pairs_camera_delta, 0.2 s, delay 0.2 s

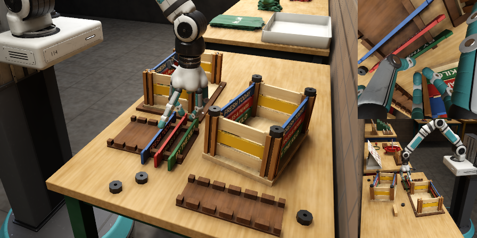R 28 -18 917, -1 86 51, 93 19 -30, 20, tips 0 -18 147, 112 -37 130, 11 15 146, -10 15 146, -113 -37 129. Base. Camera 558, 0 -86 -51

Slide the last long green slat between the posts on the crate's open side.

position x=+0 y=+9 z=+5 rotation rx=-0.3 ry=+0.1 rz=-0.2 grip=+1 index index_x=+0 index_y=+0 index_z=+0 middle middle_x=+0 middle_y=+0 middle_z=+0 ring ring_x=+0 ring_y=+0 ring_z=+0 little little_x=+0 little_y=-1 little_z=+0 | base forward=+0 left=+0 turn_left=+0.0
